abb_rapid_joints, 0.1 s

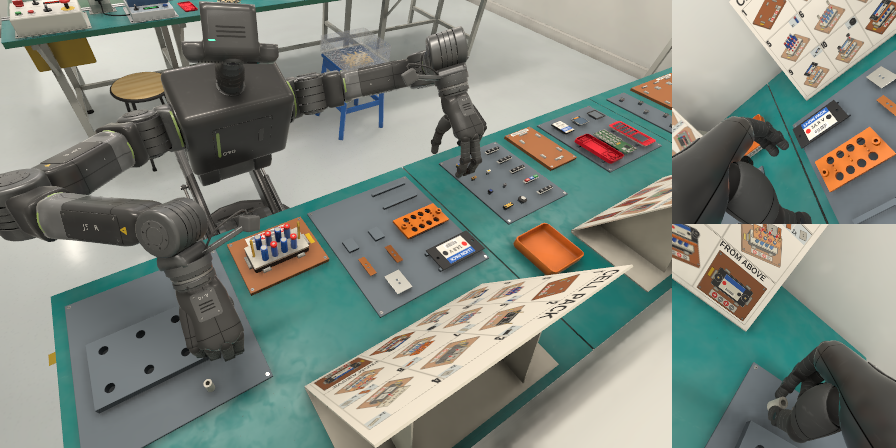R joints 130 43 -93 88 76 -75 48, 680 -216 57, 0 0 -100, 100 0 0, 1, tips 15 34 125, 16 57 126, 7 44 67, -10 41 59, -21 40 54. L joints 138 66 -80 103 86 -91 36, 553 338 148, 0 0 -100, -100 0 0, 73, tips 15 -3 124, 24 -91 125, 6 -91 125, -10 -41 66, -21 -39 60. Torso joints 72. Base. Camera 960 -217 639, -55 37 -75, 50 86 5
T_ROB_R: MoveAbsJ [130.1,43.0,-92.8,88.4,76.4,-74.5,47.7], vmax, fine, tool0;
T_ROB_R: g_MoveTo 1.3;
T_ROB_R: Set_thumb [15.2,34.1,124.5];
T_ROB_R: Set_index [16.0,57.0,125.7];
T_ROB_R: Set_middle [6.5,43.7,67.0];
T_ROB_R: Set_ring [-9.6,40.7,59.3];
T_ROB_R: Set_little [-21.4,40.1,54.0];
T_ROB_L: MoveAbsJ [138.0,66.3,-79.8,102.9,86.0,-91.4,36.2], vmax, fine, tool0;
T_ROB_L: g_MoveTo 73.1;
T_ROB_L: Set_thumb [15.0,-2.7,124.5];
T_ROB_L: Set_index [23.5,-90.5,125.3];
T_ROB_L: Set_middle [6.3,-91.1,125.1];
T_ROB_L: Set_ring [-9.7,-40.6,65.6];
T_ROB_L: Set_little [-21.4,-38.6,59.7];
Set_torso [71.9];
Set_base [0.0,0.0,0.0];

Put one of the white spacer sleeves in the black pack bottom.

T_ROB_R: MoveAbsJ [133.7,44.1,-92.4,97.5,77.6,-79.1,54.8], vmax, fine, tool0;
T_ROB_R: g_MoveTo 0.0;
T_ROB_R: Set_thumb [16.2,42.1,122.5];
T_ROB_R: Set_index [17.1,50.7,123.6];
T_ROB_R: Set_middle [6.5,43.5,66.6];
T_ROB_R: Set_ring [-9.6,42.2,59.6];
T_ROB_R: Set_little [-21.2,40.7,53.7];
T_ROB_L: MoveAbsJ [138.4,66.4,-80.5,103.0,86.1,-91.1,36.2], vmax, fine, tool0;
T_ROB_L: g_MoveTo 73.7;
T_ROB_L: Set_thumb [15.1,-2.0,124.4];
T_ROB_L: Set_index [23.5,-90.9,125.2];
T_ROB_L: Set_middle [6.3,-91.4,125.1];
T_ROB_L: Set_ring [-9.7,-40.6,65.1];
T_ROB_L: Set_little [-21.2,-38.6,59.7];
Set_base [0.1,-0.1,0.0];
